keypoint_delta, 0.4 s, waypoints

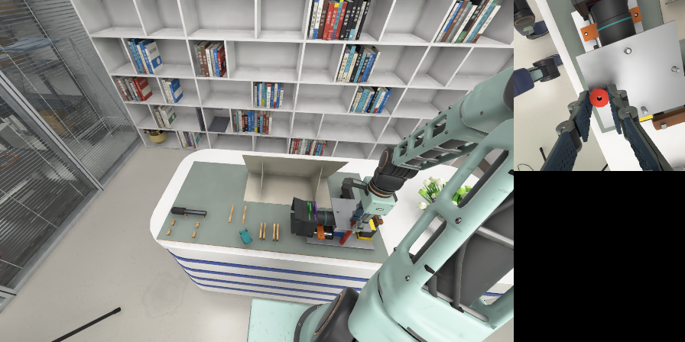R 341 600 339, 0 100 0, 18 0 98, 24. Base. Camera 787, 0 72 70, 100 0 0

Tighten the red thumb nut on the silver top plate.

R500500499480500526520500473 B500500500
